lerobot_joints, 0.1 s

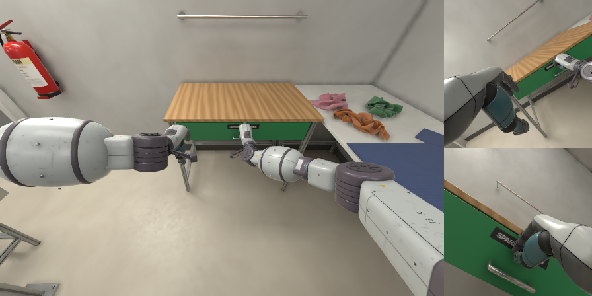R joints 94 24 -97 59 -49 -51 133, 1052 -124 87, 86 1 -50, 50 1 86, 0, tips 20 49 152, 30 63 154, 6 63 154. L joints 121 55 -106 131 19 -72 93, 706 151 242, 37 0 -93, -93 1 -37, 79, tips 21 -8 153, 30 -108 155, 5 -108 155. Torso joints 381. Base. Head 0 42. Camera 236 0 672, 74 0 -67, 0 -100 0
{"right_j1.pos": 94.5, "right_j2.pos": 24.0, "right_j3.pos": -97.0, "right_j4.pos": 59.4, "right_j5.pos": -49.4, "right_j6.pos": -50.9, "right_j7.pos": 133.2, "right_grip.pos": 0, "right_thumb_x.pos": 20.2, "right_thumb_y.pos": 48.7, "right_thumb_z.pos": 152.2, "right_index_x.pos": 30.4, "right_index_y.pos": 63.1, "right_index_z.pos": 153.9, "right_middle_x.pos": 6.3, "right_middle_y.pos": 62.7, "right_middle_z.pos": 153.7, "left_j1.pos": 120.9, "left_j2.pos": 55.0, "left_j3.pos": -106.0, "left_j4.pos": 130.6, "left_j5.pos": 18.8, "left_j6.pos": -72.3, "left_j7.pos": 93.2, "left_grip.pos": 67, "left_thumb_x.pos": 20.9, "left_thumb_y.pos": -7.8, "left_thumb_z.pos": 153.4, "left_index_x.pos": 29.9, "left_index_y.pos": -107.6, "left_index_z.pos": 154.7, "left_middle_x.pos": 5.4, "left_middle_y.pos": -107.9, "left_middle_z.pos": 154.7, "t1.pos": 380.9, "forward.pos": 0.0, "left.pos": 0.0, "turn_left.pos": 0.0, "pan.pos": 0.0, "tilt.pos": 42.1}

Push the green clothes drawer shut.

{"right_j1.pos": 94.5, "right_j2.pos": 23.5, "right_j3.pos": -96.9, "right_j4.pos": 58.2, "right_j5.pos": -49.6, "right_j6.pos": -50.4, "right_j7.pos": 133.7, "right_grip.pos": 0, "right_thumb_x.pos": 20.9, "right_thumb_y.pos": 50.4, "right_thumb_z.pos": 151.3, "right_index_x.pos": 30.9, "right_index_y.pos": 64.2, "right_index_z.pos": 153.8, "right_middle_x.pos": 6.1, "right_middle_y.pos": 63.4, "right_middle_z.pos": 153.8, "left_j1.pos": 120.9, "left_j2.pos": 55.0, "left_j3.pos": -106.0, "left_j4.pos": 130.6, "left_j5.pos": 18.8, "left_j6.pos": -72.2, "left_j7.pos": 93.2, "left_grip.pos": 67, "left_thumb_x.pos": 21.0, "left_thumb_y.pos": -8.1, "left_thumb_z.pos": 153.3, "left_index_x.pos": 29.9, "left_index_y.pos": -107.8, "left_index_z.pos": 154.7, "left_middle_x.pos": 5.5, "left_middle_y.pos": -107.9, "left_middle_z.pos": 154.7, "t1.pos": 380.9, "forward.pos": 0.0, "left.pos": 0.0, "turn_left.pos": 0.0, "pan.pos": 0.0, "tilt.pos": 42.0}
